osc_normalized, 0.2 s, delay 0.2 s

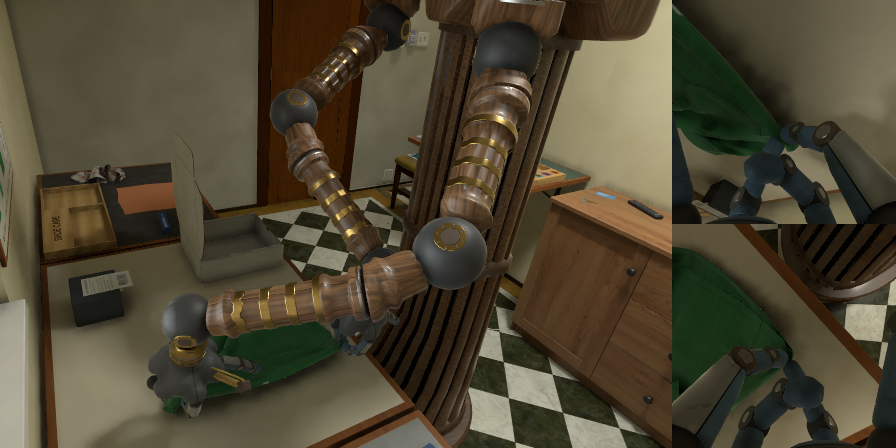R 360 249 823, 5 -32 -94, -13 94 -33, 1, tips 0 -7 177, 146 0 157, -1 13 179, 26 0 113. L 729 298 821, 4 -32 -95, -13 94 -33, 0, tips 0 8 177, 146 0 157, 0 -12 178, 26 0 113. Base. Camera 759 968 1568, -38 -80 -47, -92 38 9

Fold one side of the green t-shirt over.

[-0.012, 0.086, -0.044, -0.024, -0.001, -0.002, 1.00, 0.000, 0.000, 0.000, 0.000, 0.000, 0.000, 0.000, 0.000, 0.000, 0.000, 0.000, 0.000, -0.011, 0.085, -0.046, -0.016, -0.008, -0.002, 1.00, 0.000, 0.000, 0.000, 0.000, 0.000, 0.000, 0.000, 0.000, 0.000, 0.000, 0.000, 0.000, 0.000, 0.000, 0.000]
